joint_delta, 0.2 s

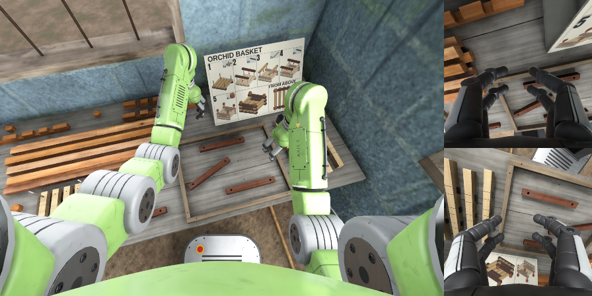R joints 0 -34 81 67 119 150 -1, 429 -198 967, 0 0 -100, -49 87 0, 52, tips 18 -34 146, 18 34 147, -18 34 147, -18 -34 147. L joints -8 40 -5 76 122 145 -139, 607 120 936, 0 0 -100, 0 -100 0, 34, tips 18 25 147, 18 -25 146, -18 -25 146, -18 25 146. Torso joints 773. Base. Head 0 62. Camera 98 -1 1600, 47 0 -88, 0 -100 0

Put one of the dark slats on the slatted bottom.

R495494497505507492487499t500500500i500500500m500500500r500500500 L496497499503501498535501t500500500i500500500m500500500r500500500 B500500500 E500500
